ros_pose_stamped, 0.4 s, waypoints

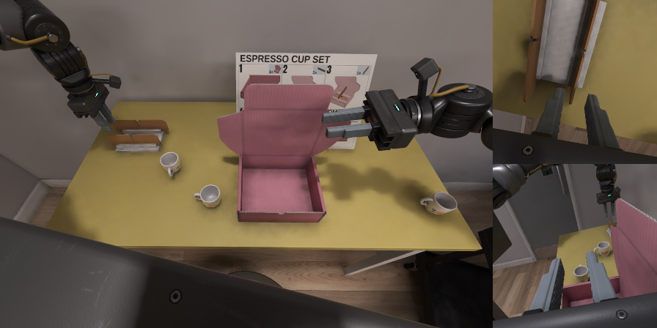R 437 -79 300, -21 96 -17, 98 21 0, 28. L 491 541 122, 0 0 -100, -97 -25 0, 26. Base. Camera 121 16 581, 56 12 -82, 22 -98 0
right_pose: {position: {x: 0.4373, y: -0.0789, z: 0.2999}, orientation: {x: -0.481, y: -0.595, z: -0.405, w: 0.501}}
right_gripper: {position: 0.0277}
left_pose: {position: {x: 0.4914, y: 0.5410, z: 0.1218}, orientation: {x: -0.789, y: 0.614, z: 0.002, w: 0.001}}
left_gripper: {position: 0.0259}
base: {forward: 0.0000, left: 0.0000, turn_left: 0.000}

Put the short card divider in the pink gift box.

right_pose: {position: {x: 0.4370, y: -0.0789, z: 0.2998}, orientation: {x: -0.481, y: -0.595, z: -0.405, w: 0.500}}
left_pose: {position: {x: 0.4902, y: 0.5401, z: 0.0576}, orientation: {x: -0.786, y: 0.618, z: 0.000, w: -0.002}}
base: {forward: -0.0001, left: 0.0000, turn_left: 0.000}
